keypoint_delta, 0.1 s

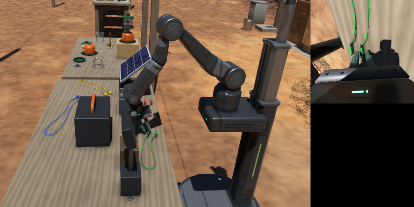R 2 831 1350, 39 92 0, -92 39 0, 19. Base. Camera 864, 3 45 89, 100 -6 0

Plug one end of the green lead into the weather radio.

R500508501499499499499499499 B500500500
